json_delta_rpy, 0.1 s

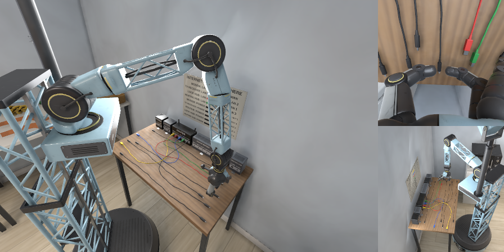R 649 -86 44, 3 3 -100, 78 63 4, 19, tips 0 -22 158, 30 124 157, 0 20 160, -30 124 157. Base. Camera 323 -640 881, 22 81 -55, 97 -23 5

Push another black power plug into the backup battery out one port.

{"arm": {"position": {"x": -1.1, "y": 1.3, "z": -10.4}, "rotation": {"roll": -0.1, "pitch": 0.3, "yaw": 0.0}}}
